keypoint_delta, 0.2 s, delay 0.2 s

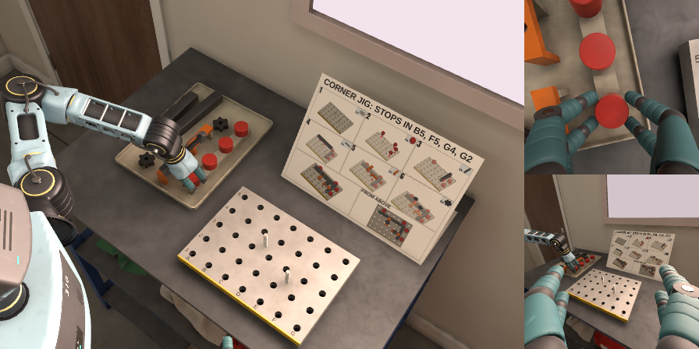R 13 872 278, 16 15 98, 99 2 -16, 112, tips 19 -66 131, 19 66 131, -19 66 131, -19 -66 131. L -176 1149 823, 19 97 16, 66 0 -75, 31, tips 19 23 131, 19 -24 131, -19 -24 131, -19 24 131. Base. Camera 1192, 0 81 59, 100 0 0

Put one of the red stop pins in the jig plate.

R500500500500500500500500500 L500500501494501505505501493t500496500i500505500m500507500r500493500
